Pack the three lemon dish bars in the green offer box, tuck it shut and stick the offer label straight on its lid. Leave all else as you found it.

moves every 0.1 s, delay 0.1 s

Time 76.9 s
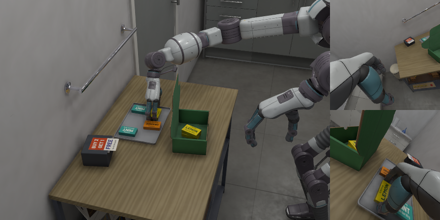C536 R484775627500600500477500403074t521511653i530606655m506606654e582709711 L574676459500600500600500503080t522493653i530392655m506392654e683695444

Rm500495500 Lt500490500i500511500m500511500
Lt500491500i500511500m500512500
Lt500491500i500511500m500512500
Lt500491500i500511500m500512500
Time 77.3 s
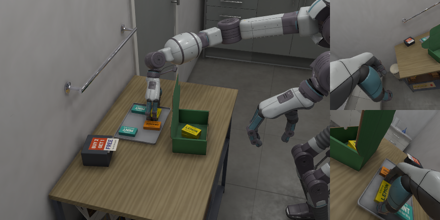C536 R484775627500600500477500403073t521511654i530605655m506605655e582709711 L574676459500600500600500503055t522481654i530406655m506406654e683695444

Lt500491500i500506500m500505500
Lt500491500i500506500m500505500
Lt500499499i500503499m500501499
Lt500496499i500507499m500504500
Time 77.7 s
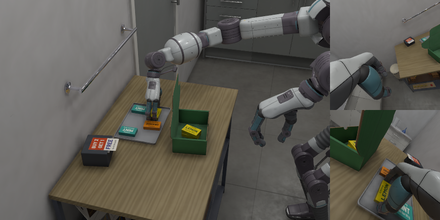C536 R484775627500600500477500403073t521511654i530605655m506605655e582709711 L574676459500600500600500503035t522470654i530415655m506415655e683695444

Lt500498500i500501500m500502500
Lt500499500m500499500
Lt500495499i500502499m500501499
Lt500499500i500499500m499500500
Lm500501500
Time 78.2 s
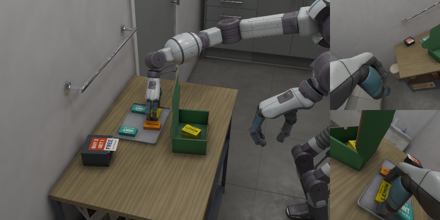C536 R484775627500600500477500403073t521511654i530605655m506605655e582709711 L574676459500600500600500503029t522467653i530419654m506417654e683695444

R500499499 Lm500500501
R500497499
R501491501500501500500
R503483504
R509476512
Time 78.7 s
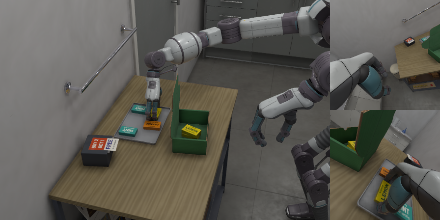C536 R484774627500600500477500403073t521511654i530605655m506605655e582708712 L574676459500600500600500503030t522468653i530417655m506417655e683695444

R518472521500502500500e512485534
R527473530500503500500e519484546
R534476536500503500500e525486552
R540484539500503499500e531492554
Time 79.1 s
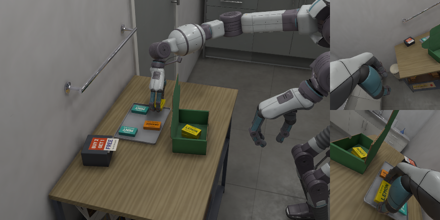C536 R491763634499600500474500403073t521511654i530605655m506605655e586703724 L574676459500600500600500502030t522468653i530417655m506417655e683695444

R543486538500503499500e535492553
R546488533500503499500e536492549
R550489527500502499500e537491545
R553491516500502499500e534492538
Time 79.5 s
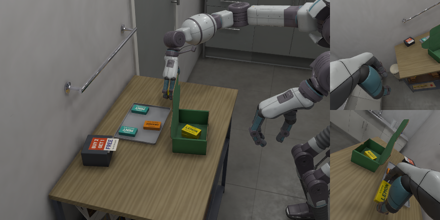C536 R508757649499600500470500405073t521511654i530605655m506605655e600699745 L574676459500600500600500503030t522468653i530417655m506417655e683695444

R552489502499503499500e529492530
R549490485499503499500e518494518
R542490469500503499500e505494506
R532491456500503499500
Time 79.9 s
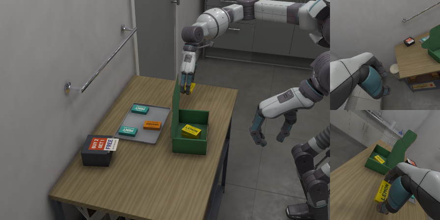C536 R529753650499600500466499406073t521511654i530605655m506605655e612696758 L574676459500600500600500502030t522468653i530417655m506417655e683695444

R521492449500503499500
R511492445500502499500
R503491443500502499500e468500467
R496491442499503500500e465498460
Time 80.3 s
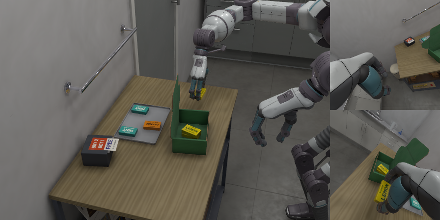C536 R538749631500600500463500407073t521511654i530605655m506605655e606696752 L574676459501600500600499503030t522468653i530417655m506417655e683695443

R490492442499503500500e466499458
R487495443500503501500e467501454
R483498444500503501500e469502452
R482503449e474503455
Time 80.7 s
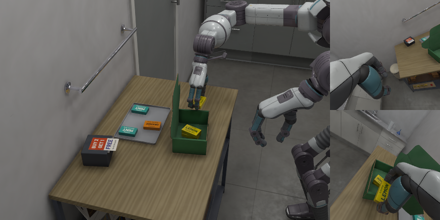C536 R535746608500600500459500409073t521511654i530605655m506605655e592695735 L574676459501600500600499503030t522468653i530417655m506417655e683695444

R483510457499502500500e479506460
R486512469
R492511482
R496506493500501501500
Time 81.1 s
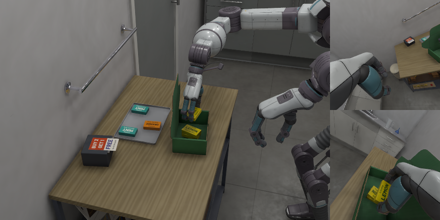C536 R528749589501600500457501410073t521511654i530605655m506605655e582697719 L574676459501600500600499503030t522468653i530417655m506417655e683695443

R499503499
hold
R500500501499500501500
R500500500
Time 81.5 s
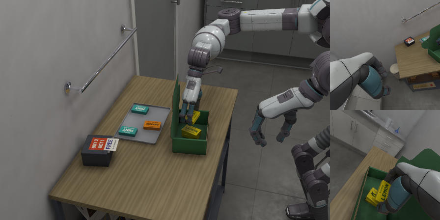C536 R527751588500600500456500410073t521511654i530605655m506605655e581698717 L574676459500600500600500503030t522468653i530417655m506417655e683695444

hold
R500500500
R500503500501500500500
R500508499
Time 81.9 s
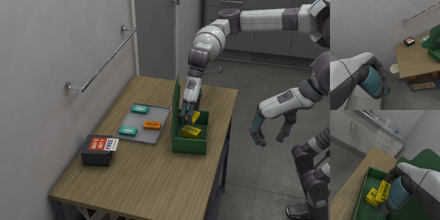C536 R527751588500600499456499410073t521511654i530605655m506605655e582698717 L574676459500600500600500503030t522468653i530417655m506417655e683695444

R500517499
R500525499
R500527500
R500524500
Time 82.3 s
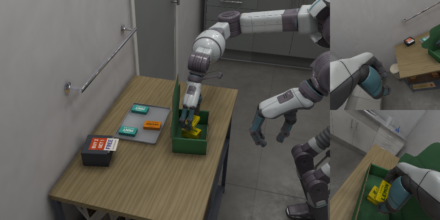C536 R527758587500600500456500410073t521511654i530605655m506605655e582701716 L574676459500600500600500503030t522468653i530417655m506417655e683695444

R499517501
R500511500e501502500
R500506500
R500503500
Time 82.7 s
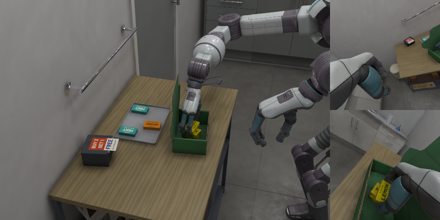C536 R527765587500600500456500410073t521511654i530605655m506605655e583705716 L574676459500600500600500503030t522468653i530417655m506417655e683695444

hold
R500501500
hold
Rt501511499m500496499
hold
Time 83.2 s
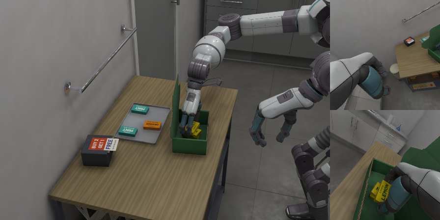C536 R527766587500600500456500410073t521511654i530605655m506605655e583705716 L574676459500600500600500503030t522468653i530417655m506417655e683695444

Rt501505500i500497500m500498500
Rt500500501i500499500m500500501
Rt500499500i500501500m500501500
Rm500501500
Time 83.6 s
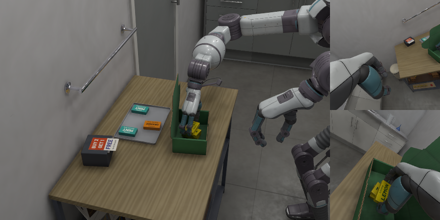C536 R527766587500600500456500410075t522509654i530605655m506606655e583705716 L574676459500600500600500503030t522468653i530417655m506417655e683695444

Rt499500500i500502500m500501500
Rt500499500m500502500
Rt500495500i500505500m500505500
hold
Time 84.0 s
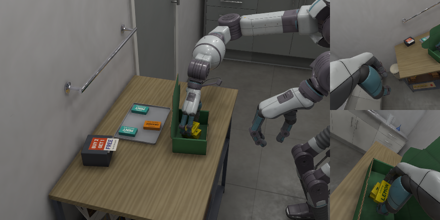C536 R527766587500600500456500410078t521509654i530607655m506607655e583705716 L574676459500600500600500503030t522468653i530417655m506417655e683695444

hold
hold
R500499500
R500497500
R500491500
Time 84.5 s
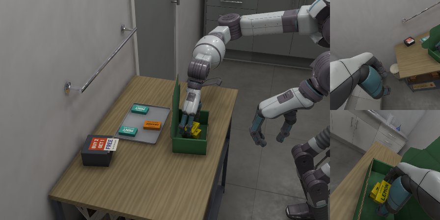C536 R527766587500600500456500410086t521505653i530611655m505611655e583705716 L574676459500600500600500503030t522468653i530417655m506417655e683695444

R500484500
R500474500
R501465500
R500464500e496481501
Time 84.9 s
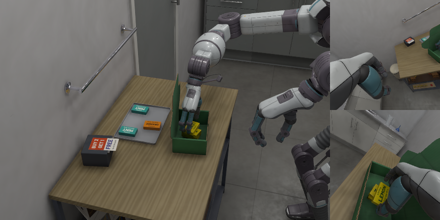C536 R527760587500600500456500410086t521505653i530611655m505611655e582703716 L574676459500600500600500503030t522468653i530417655m506417655e683695444

R500473500e496484499
R500486500
hold
hold
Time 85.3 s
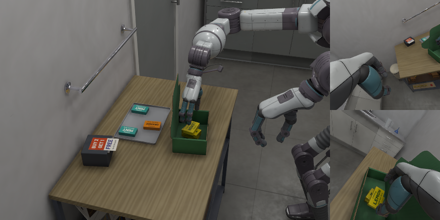C536 R527748587499600500456500410086t521505653i530611655m505611655e581697717 L574676459500600500600500503030t522468653i530417655m506417655e683695444

hold
hold
R502496499500501500500t500502500m500498500 L499502503t500498500i500501500m500502500
R504490499500504500500t500505500i500497500m500495500 L497506508501500500500t500495500i500505500m500505500
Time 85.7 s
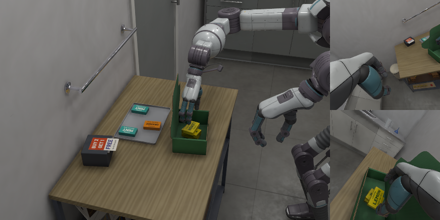C536 R527748587500600500456500410086t521505653i530611655m505611655e581697717 L574676459500600500600500503030t522468653i530417655m506417655e683695444

R508478499500508500500 L494513519503501501500m500506500
R511467499500513500500t500504500m500495500 L490520529504502501500t500496500i500505500m500506500
R513457498500517500500t500504500i500497500m500495500e497475501 L487526537505502501500t500496500i500505500m500506500
R512453498500519500500t500504500i500497500m500495500e496472499 L486528542506502502500i500505500m500506500
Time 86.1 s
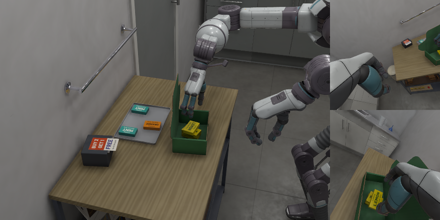C536 R530738587500600500444500417077t522509653i530609655m506606655e581693718 L571682468500600504600500501019t522463653i530422655m506423655e682698444

R509452498500520500500t500504500i500497500m500495500e495470495 L486531544507502502500t499496500i500505500m500506500
R507454498501520500500t500504500i500497500m500495500 L485532544507502502500t499496500i500505500m500506500
R503454499501520500500t500504500i500496500m500494500 L485531544507502502500t500496500i500505500m500506500
R500456500501520500500t500504500m500494500 L485532544507503502500t500496500i500505500m500506500
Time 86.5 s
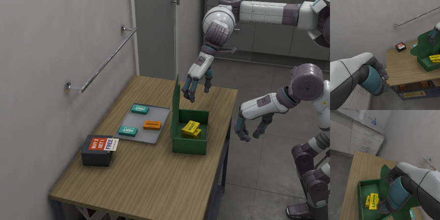C536 R534719586500600500423500436068t522514653i530605655m506599655e579682716 L565694486498599512600502498008t521458653i530429655m506431655e681704446

R495459500500520500500t500504500i500496500m500494500e494472485 L485532544507503502500t500496500i500506500
R490462500500520501500t500504500i500496500m500494500e495470485 L485532544507502502500t500496500i500505500
R483467501501520501500t500504500i500496500m500494500 L486532544508502502500t500495500
R477472502501519500500t500504500i500495500m500494500 L485531544508502502500t500495500e486530512
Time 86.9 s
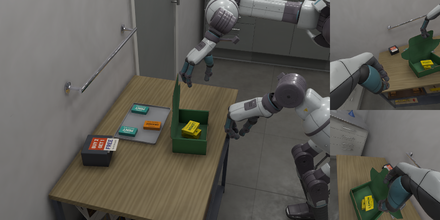C536 R531703587500600500408500460057t522518653i530600655m506592655e577671711 L560707504497598521600504495000t521454653i530435655m506436655e678711448

R472481503501519500500t500504500i500495500m500494500 L485533544508503502500t500495500
R468488504500520501500t500504500i500494500m500494500 L483532544507503503500t500497499i500503499m500501499
R467496504500520501500t500504500i500494500m500494500 L484531544507503503500t501494498i500505498m500502499
R469503504500520501500t500504500i500494500m500494500 L485531545508502502500t500499499i500503499m500500499
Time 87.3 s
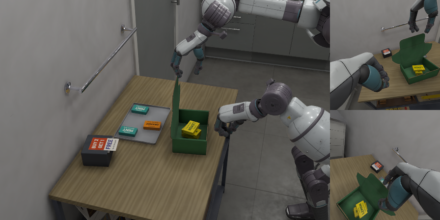C536 R520696588500600500401500487046t522523653i530594655m506584655e575664703 L554719523495595531599508492000t521450653i530435655m506436654e672722453

R474510503501518501500t500505500i500493500m500494500e496497483 L485531544508502502500t500497499i500503499m500500499
R481514502501515501500t500505500i500493500m500494500 L484532544508503502500
R489512502501511501500t500505500i500493500m500494500 L485532544508503503500
R495509501500506500500t499505500i500493500m500494500 L486532545508502503500m500500501
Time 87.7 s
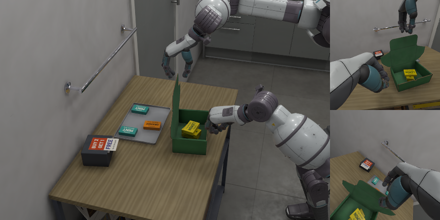C536 R510699589500600500401500511033t522528653i530585655m506577655e573663696 L548732542495591542599511489000t521450653i530435655m506437653e665736461

R499504500500503500500t499505500i500493500m500494500 L488531546508502502500e490538530
Rt500505500i500493500m500494500 L490530545507503502500e491536531
R500500500t500506500i500493500m500494500 L493529541507503502500e496532528
Rt500506499i500493499m500494499 L495525535506502502500
